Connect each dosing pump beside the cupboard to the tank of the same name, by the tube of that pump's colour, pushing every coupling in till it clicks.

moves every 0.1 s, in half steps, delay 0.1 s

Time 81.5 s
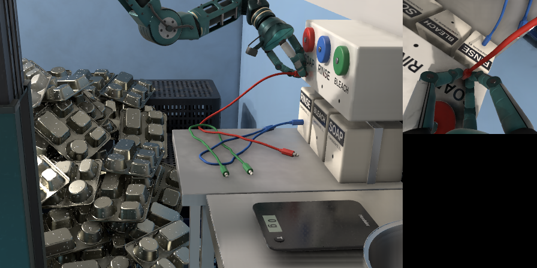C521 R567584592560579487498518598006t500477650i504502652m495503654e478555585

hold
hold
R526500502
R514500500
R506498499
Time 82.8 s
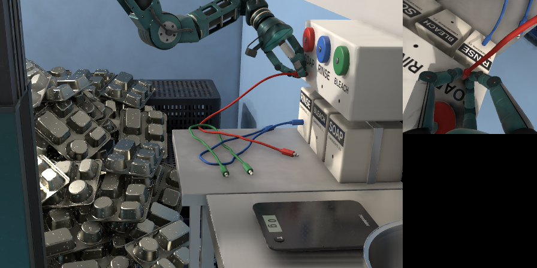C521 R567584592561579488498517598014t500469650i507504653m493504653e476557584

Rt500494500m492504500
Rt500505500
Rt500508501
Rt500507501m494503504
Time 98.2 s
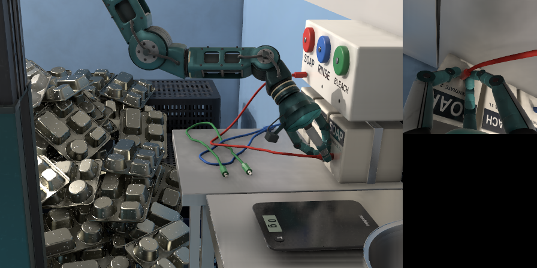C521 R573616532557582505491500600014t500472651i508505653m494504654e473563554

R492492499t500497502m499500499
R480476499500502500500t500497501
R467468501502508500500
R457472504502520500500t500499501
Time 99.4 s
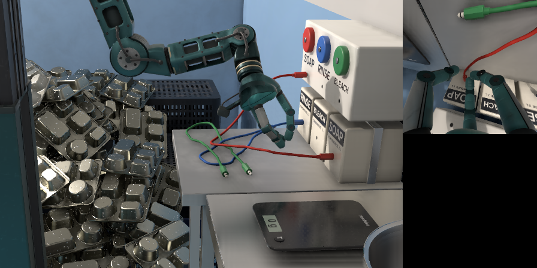C521 R547608535551584479543496590017t500467653i508505653m493504653e460568560

R453516503502534502500
R455524501502534500500
R455532501502532500500
R458536500502530502500
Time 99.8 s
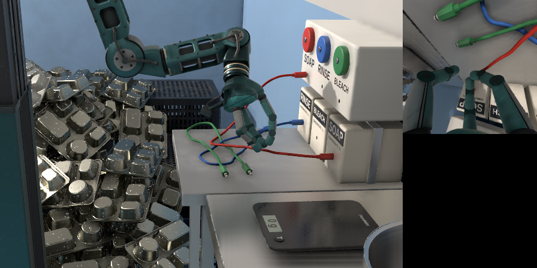C521 R537613535544584468564495576017t500467653i508505653m493504653e457569561

R470528499502524502500
R486514500
hold
R500500500
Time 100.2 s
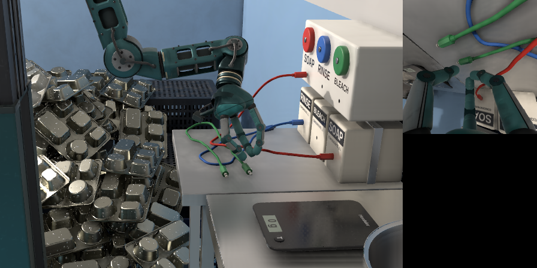C521 R532617534540585464572495569017t500467653i508505653m493504653e457569561

hold
R500508500500504500500
R500526498500510500500
R501532496500512500500
R500526498
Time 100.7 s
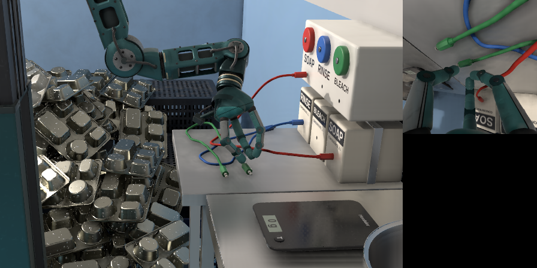C521 R532620534538584462575495566017t500467653i508505653m493504653e459569561

R500522500
R500520500
R500514500
hold
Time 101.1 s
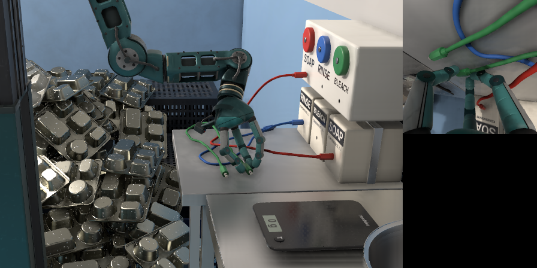C521 R533625534537584461577495564016t500468653i507504652m493504653e459569561

Rt500499499
Ri500500501
Rt500499499
R498506500502500500500i501501502
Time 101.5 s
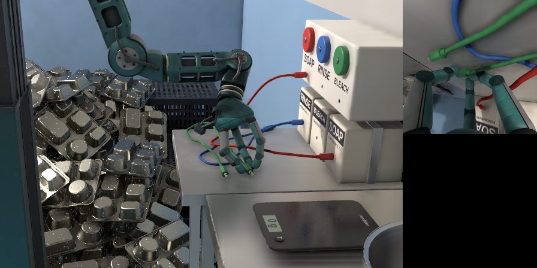C521 R533625534537584461577495564016t500467652i506504652m492505653e459569561

R498508500t500503501i498499500m504498499
R498510500
R500512500
Rt500504501
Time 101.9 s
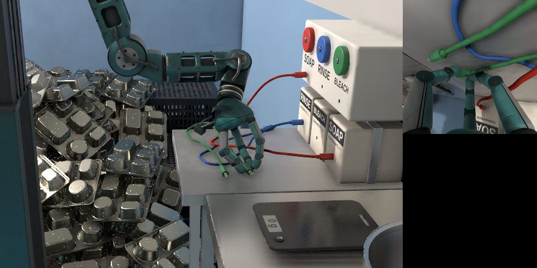C521 R532625534537584461577495564015t500469652i505503652m492504654e459568561

Rt500509497i488493492m515491490
Rt500520492i476486481m527484479
Rt500528486i467481469m535480467
R502510500t500523489
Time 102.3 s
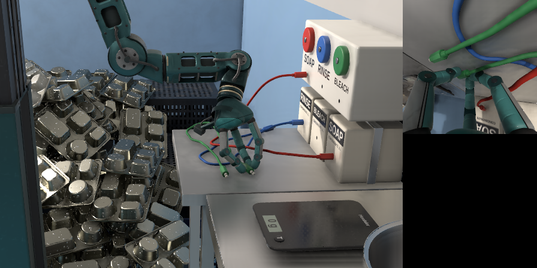C521 R532625534537584461577496564008t500475650i504502651m494503653e459569561

hold
hold
hold
hold
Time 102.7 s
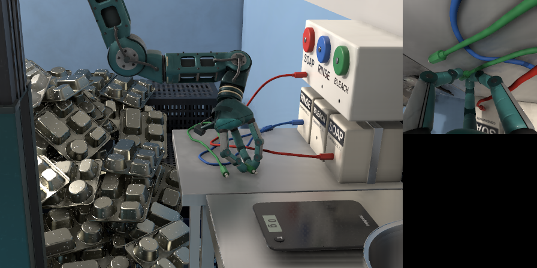C521 R532625534537584462577495564007t500476650i504502651m494503653e459569561

hold
hold
hold
R502492500
R502472500
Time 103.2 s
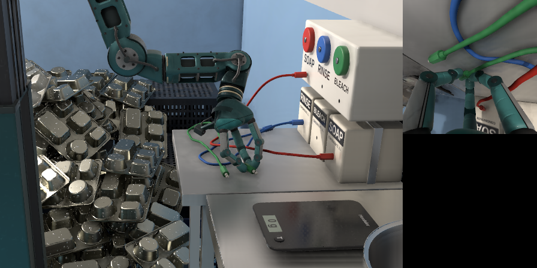C521 R532625534537585462577495564007t500476650i504502651m495503652e459569561

R506450503500494500500t500519491i470482474m532482472
R505440509498488500500t500513494i475486481m526485479
R509446518498478500500t500515494i474485479m527484478
R516456525496470499500
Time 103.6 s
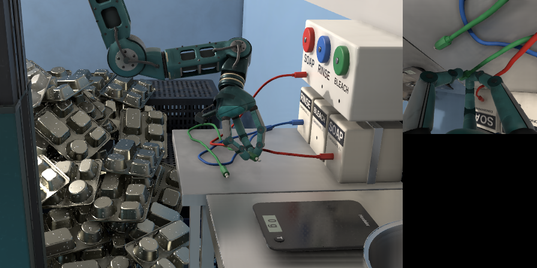C521 R534615535540584464572495569007t500476650i505503652m495503653e457569561

R522470530496466501500t500514494i475485480m526485479
R528482530498464500500i474485480
R530492531498464500500
R528498530498464500500
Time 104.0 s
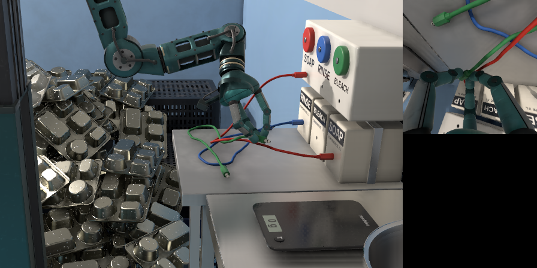C521 R539609542548584474552497586007t500476650i505503652m495503653e456570562

R528502530498464500500
R528504529498464500500
R528504527498464500500
R529504525500464500500
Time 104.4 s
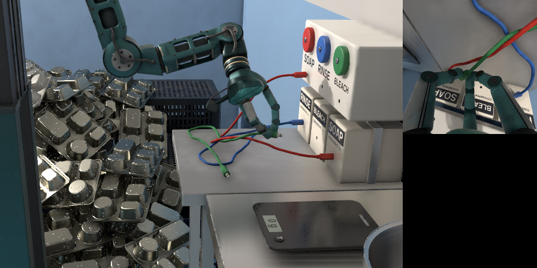C521 R545609549553584486527499596007t500476650i505503652m495503653e455570563

R528508527500464498500
R530512527498464498500
R530520529498464500500
R532524527500466500500
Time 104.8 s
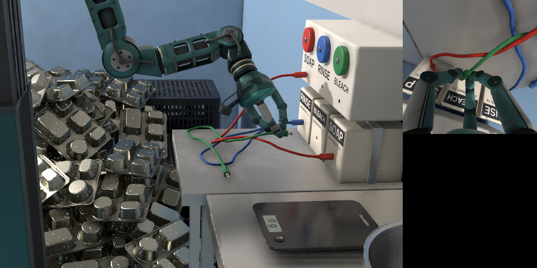C521 R552611555555584500500500600007t500476650i505503652m495503653e456570562

R537524524500470498500t500516493i472484478m528484477
R538520518500478498500t500519491i470482474m531482473
R525510508t500521489i467481470m533481469
R508504501500496500500t500520490i468482472m532481471
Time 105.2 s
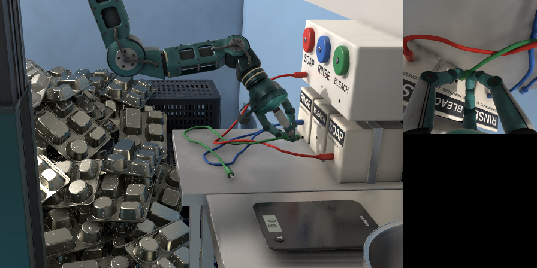C521 R559616560554584511480500598007t500477650i505503652m495503653e460568562

R500500500t500517492i471483476m529483475
Rt500514494i474485480m526485479
hold
hold
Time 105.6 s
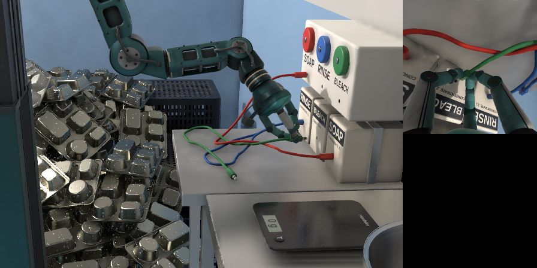C521 R560616560554583511479500598007t500477650i505503653m495503653e459568562

hold
hold
hold
hold
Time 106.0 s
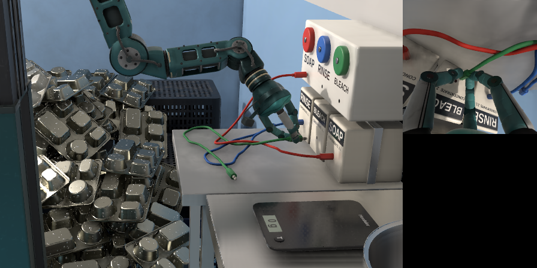C521 R560617560554583511479500598007t500476650i505503653m495503653e459568562

hold
hold
hold
hold
hold
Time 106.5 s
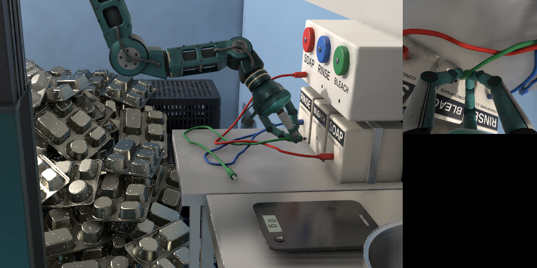C521 R560617560554583511479500598007t500476650i505503653m495503653e459568562

hold
hold
hold
hold
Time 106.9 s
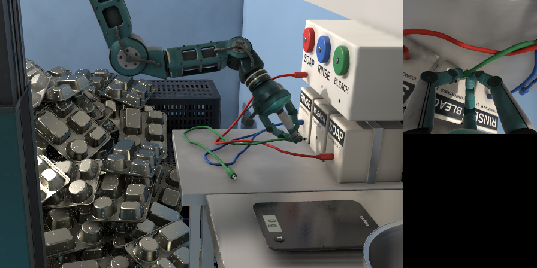C521 R560617560554583511479500598007t500476650i505503653m495503653e459568562

R514498502500506500500
R528496504500508500500i473484479
R530496504500506500500m527485479
R522500501
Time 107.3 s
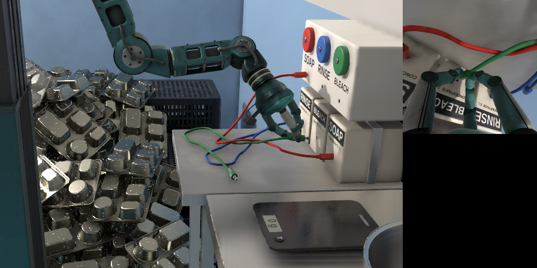C521 R563616561554583509483500599006t500478650i505503653m495503653e464567563

R510500501t500514494
R502500500
hold
hold
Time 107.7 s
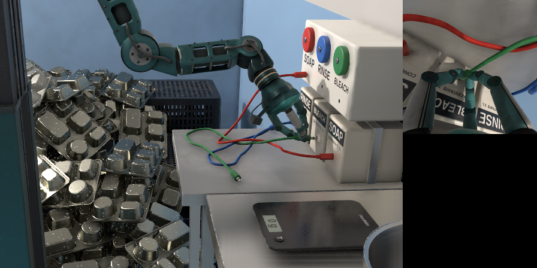C521 R565616561554583509484500599006t500478650i506503653m495503653e466566564

hold
hold
hold
R502500498
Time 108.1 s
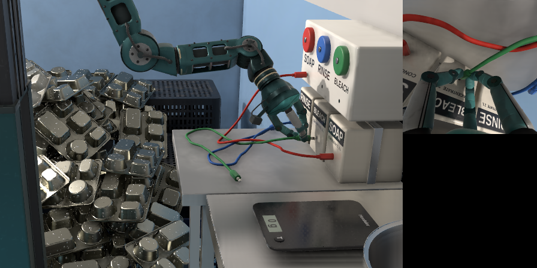C521 R565616561554583509484500599006t500478650i506503653m495503653e466566564

R504500499
R508500499
R512500502
R516500502
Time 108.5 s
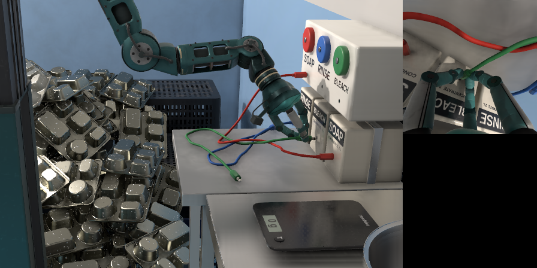C521 R567616561555583509484500599006t500477650i506503653m495503653e467565564

R516500502
R512500500t500517492i469482475m530483475
R508500501t500520490i466481471m533481471
R506500501t500522488i464479466m535480466
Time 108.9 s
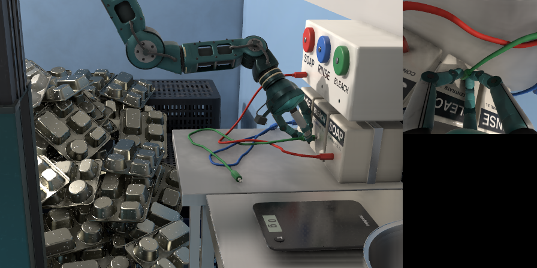C521 R568616561554583509484500599006t500477650i506503653m495503653e469565564

hold
R508500501
R516500502
R524500502m535480467
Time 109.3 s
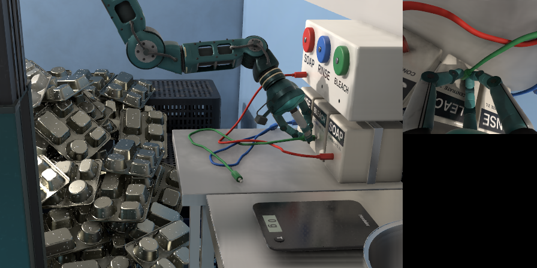C521 R569616561554584509484500599006t500478650i506503653m496502653e470564564

R530500502
R534500503
R532500503
R532500503
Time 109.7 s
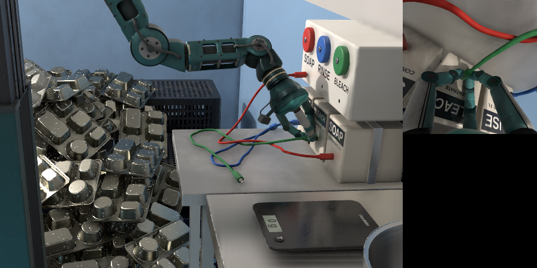C521 R570616561553584508484500599006t500478649i506503653m496502653e473563565

hold
R532500503
hold
hold
R522500501
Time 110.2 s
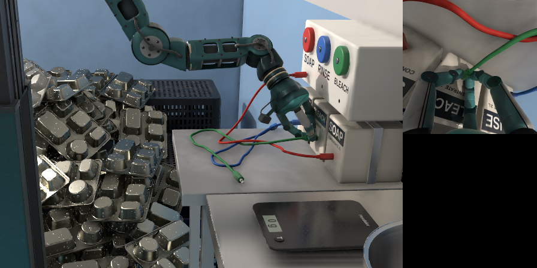C521 R570616562553584508484500599006t500478649i506503653m496502653e473562565

R512500500
R506502501
R500502500
R500500500
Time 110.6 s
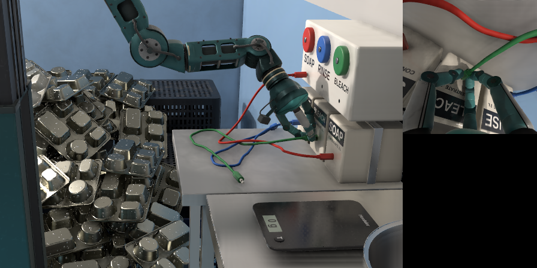C521 R570616561554583509484500599006t500478649i506503653m496502653e471564564

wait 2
Rt500490500i498499497m501499497
Rt500485500i502501499m497502499
Rt500485499
Rt500494501m498501500
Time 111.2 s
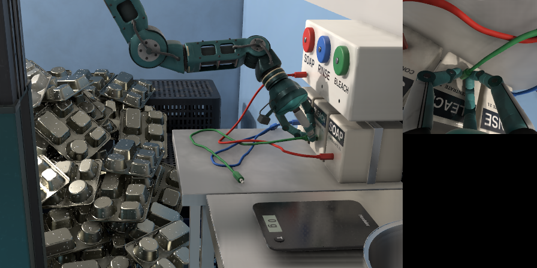C521 R570616562554583509484500599016t500467649i508504653m494503652e471564564

Rt500505501m497502501
Rt500508500
Rt500507500i498499500m496502502
Ri497498499m496503502
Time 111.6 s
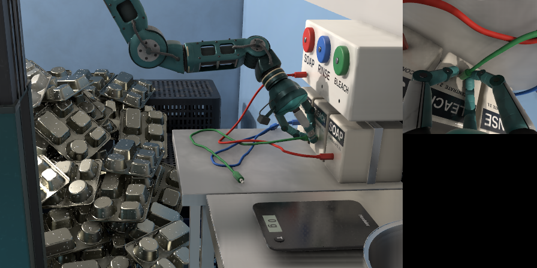C521 R570616562555583509483500599015t500470650i508505653m493504652e470564564

Ri496497498
Ri495497498m495503503
Ri495497497
Ri495497497m496502502
R500498500i495497496m497502501
R490482499500498500500m499501500
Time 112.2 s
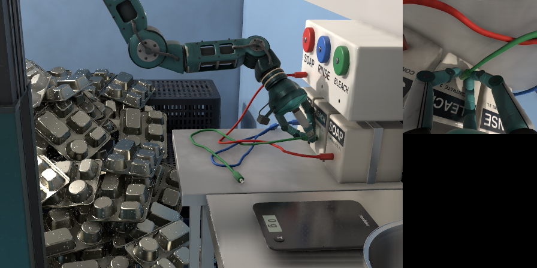C521 R570616562555583509483500599014t500472650i507504652m491505654e470564564

R478466497500496502500i496498496m500500499
R472462498498484502500i499499499m502499498
R473468506498472500500t500498502i502501502m503498499
R474478514498466500500t500496502i503502503
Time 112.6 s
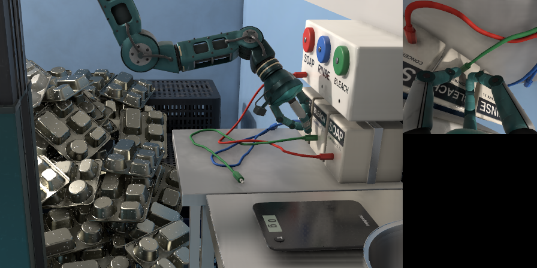C521 R565608562553584515472501596013t500472650i504503650m490506653e464567563

R477490519498464500500
R481500521498464500500t500497501
R480504523500466502500
R480506523500466502500
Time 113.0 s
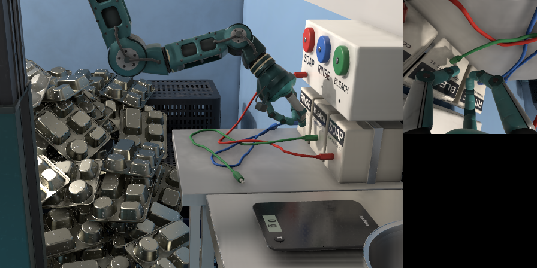C521 R560608567547584527447502585017t500468652i507504652m492505653e458569561

R481506521500464502500
R481506519500464500500
R483506520500464500500
R483510520500466502500
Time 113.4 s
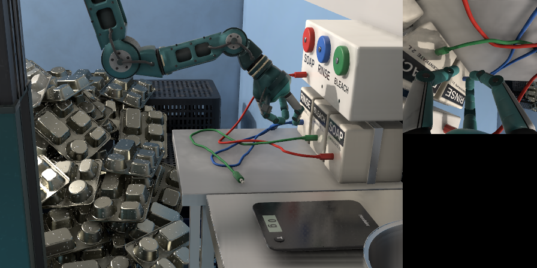C521 R555609572537585538426502568017t500467652i507504652m492505653e455570560

R482514524500466502500
R483516534500470500500
R485516548500476500500
R488510565500486500500
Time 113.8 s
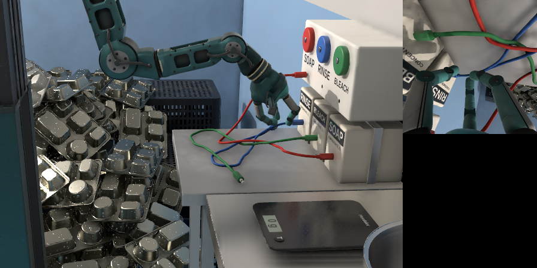C521 R551612580527585545413502550017t500467652i507504652m492505653e454570560

R492506578
R498510581
R504514578
R508518568
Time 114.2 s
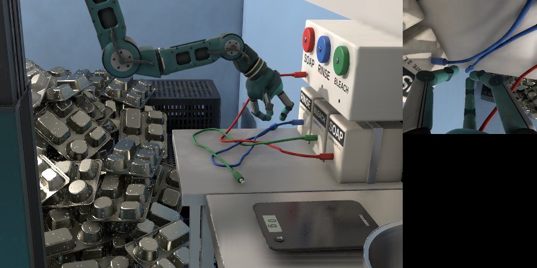C521 R551614596526585545412502548017t500467652i507504652m492505653e456569564

R506518554
R503510531
hold
hold
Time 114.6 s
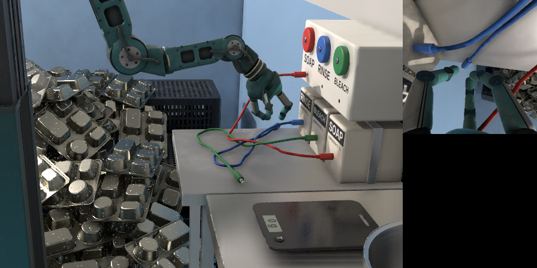C521 R552617604526585546412501548017t500467652i507504652m492505653e458569566

hold
R505518507500502500500
R510534512500506500500
R509532509
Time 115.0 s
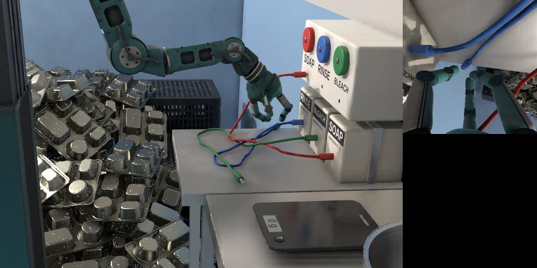C521 R552620605527584546413501550017t500467652i507504652m492505653e459568567

R503524505498502500500
R500520500
R498518500
R498512500
